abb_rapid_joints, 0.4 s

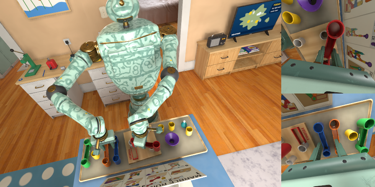R joints 78 41 -91 88 -131 94 18, 502 -237 108, 1 -1 -100, 3 -100 1, 41. L joints 79 -11 -84 40 105 -102 -33, 538 -45 122, -1 1 -100, 91 -42 -1, 23. Torso joints 408. Base. Camera 883 -35 814, -72 4 -69, 18 98 -13
T_ROB_R: MoveAbsJ [78.3,41.1,-90.6,88.0,-130.9,94.3,18.4], vmax, fine, tool0;
T_ROB_R: g_MoveTo 41.1;
T_ROB_L: MoveAbsJ [78.5,-10.5,-84.5,40.2,105.3,-101.9,-32.6], vmax, fine, tool0;
T_ROB_L: g_MoveTo 22.8;
Set_torso [408.3];
Set_base [0.0,0.0,0.0];

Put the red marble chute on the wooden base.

T_ROB_L: MoveAbsJ [79.4,-24.8,-82.7,11.9,102.3,-95.6,-50.5], vmax, fine, tool0;
T_ROB_L: g_MoveTo 1.2;
